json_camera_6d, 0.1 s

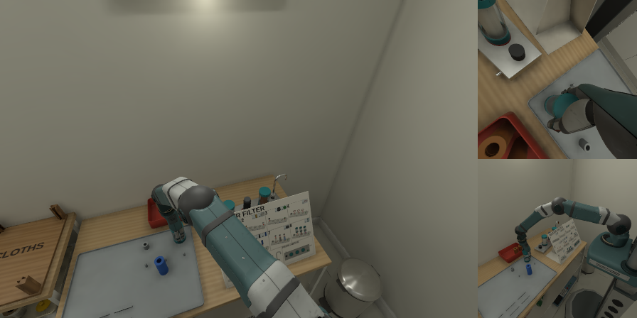R -294 292 987, -29 29 91, 38 91 -17, 70, tips 16 41 125, 23 125 115, 4 129 120. Base. Camera 940, 0 -78 -62
{"arm": {"position": [-0.294, 0.292, 0.987], "rotation": [0.879, -0.298, 0.372, 0.381, 0.908, -0.173], "gripper": 0.070, "thumb": [0.016, 0.041, 0.125], "index": [0.023, 0.125, 0.115], "middle": [0.004, 0.129, 0.120]}, "base": [0.000, 0.000, 0.000]}

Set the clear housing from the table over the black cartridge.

{"arm": {"position": [-0.293, 0.277, 0.976], "rotation": [0.879, -0.298, 0.373, 0.381, 0.909, -0.172], "gripper": 0.054, "thumb": [0.016, 0.048, 0.123], "index": [0.022, 0.118, 0.119], "middle": [0.004, 0.129, 0.120]}, "base": [0.000, 0.000, 0.000]}
